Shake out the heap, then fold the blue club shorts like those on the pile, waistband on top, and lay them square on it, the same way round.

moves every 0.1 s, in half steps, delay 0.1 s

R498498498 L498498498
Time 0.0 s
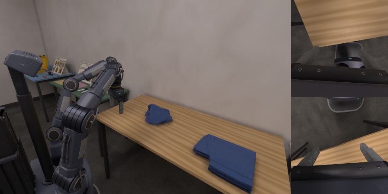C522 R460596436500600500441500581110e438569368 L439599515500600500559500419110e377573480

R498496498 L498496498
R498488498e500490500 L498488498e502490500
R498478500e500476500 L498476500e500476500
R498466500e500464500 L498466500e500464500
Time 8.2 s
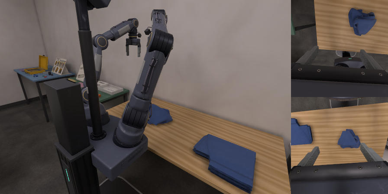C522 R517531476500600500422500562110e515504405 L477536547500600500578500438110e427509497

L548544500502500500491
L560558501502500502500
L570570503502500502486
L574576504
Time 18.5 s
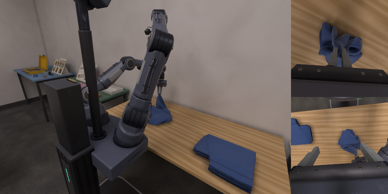C522 R517531476500600500422500562110e515504405 L533617550500600500595500468010e468541508

hold
hold
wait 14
R498502498500504504500 L496490498500498498500
R498504496502508508500 L494478496500496496500
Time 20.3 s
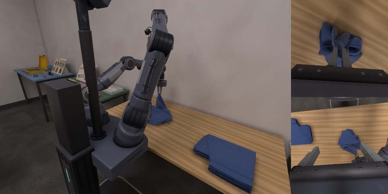C522 R517531476499600500422499563110e515504405 L533616550501600500595499468010e468541508

R498506494503512512500 L492466494502494496500
R498508494503516514500 L488458491504492494500
R500512494503522520500 L487446489504488492500
R500514494505524524500 L484438491502486490500
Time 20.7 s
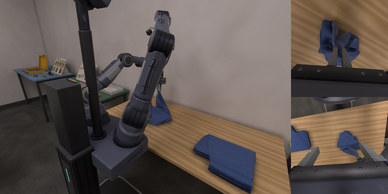C522 R518533475488599502431490571110e515504402 L531608549505600502596495474010e463533506

R500514492507526524500 L484434491502486490500
R502514492505528524500 L482432491504486490500
R500514492505526524500 L482434491504486490500
R502514494505526526500 L484434491504486490500
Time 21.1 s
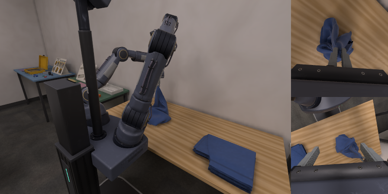C522 R519536474472595510449476582110e516505396 L528594547512599506598489484010e456524502

R502512494507526526500 L484434491504486490500
R502512494505526524500 L482434491504486490500
R500512494505526524500 L482434493504484490500
R502514496505526524500 L482434493504484490500
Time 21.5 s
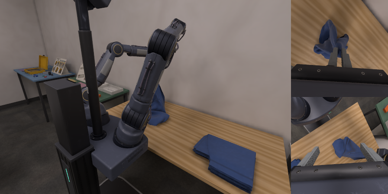C522 R519539473457588521471465589110e515505390 L525581546519598511598482494010e448517497

R504512494505526524500 L482434493504486490500
R504512494505526526500 L482434493504486490500
R504512494505526526500 L482434493504486490500
R504512496505526524500 L482432493504486490500
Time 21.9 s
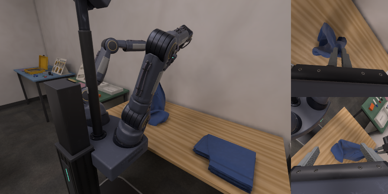C522 R521542472446578533496459591110e513505385 L522567544524596516597475504010e441511493

R504512496505526524500 L482432495502486490500
R504512494505526524500 L482432495503486488500
R506512494507528524500 L482432495503486486500
R506510494507528524500 L482432495503488484500
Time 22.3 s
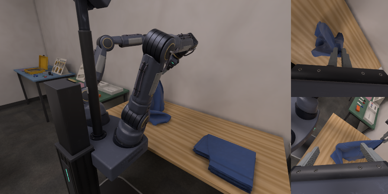C522 R522545472441566547521457588110e510506381 L519553544530593521593467513010e435508489

R506510496505526524500 L482434495503488482500
R506512496505526526500 L482432497503488482500
R506512496505526526500 L482432497503488482500
R506510494505526524500 L482432495501488482500
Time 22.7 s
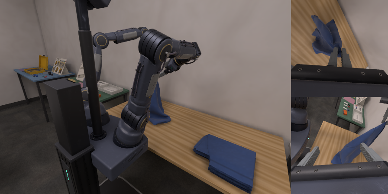C522 R524548471440553560545460580110e508506377 L515540543539588526587455520010e428505487

R508510494505526524500 L482432495501488482500
R510512494505526524500 L482430497503488482500
R510512494505526524500 L482430497503488482500
R510512494505526524500 L482430499503488482500
